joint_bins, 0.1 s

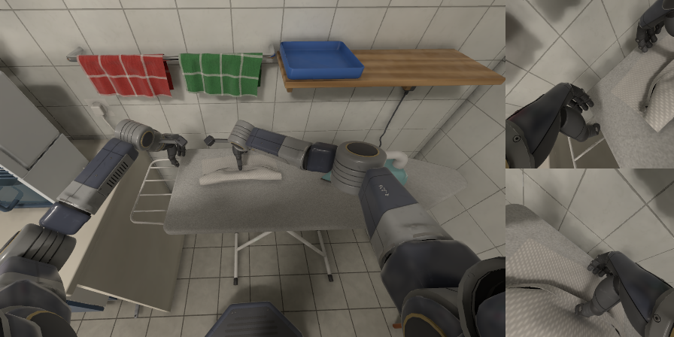R joints 2 73 -90 50 -134 58 -119, 654 12 909, -2 0 -100, 100 0 -2, 73, tips 14 -2 124, 21 86 125, 4 86 126, -12 87 122, -27 89 109. L joints 43 59 -69 75 45 -63 15, 627 232 952, 0 0 -100, -99 17 0, 36, tips 15 -21 124, 21 -72 125, 4 -73 125, -12 -73 122, -27 -75 109. Torso joints 638. Base. Camera 107 -4 1495, 64 -4 -77, -7 -100 0

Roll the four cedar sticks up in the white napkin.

128 128 128 128 128 128 128 153 128 130 128 128 128 128 128 128 128 128 128 128 128 128 128 128 128 128 128 128 128 128 97 128 128 128 128 128 128 128 128 128 128 128 128 128 128 128 128 128 128 128
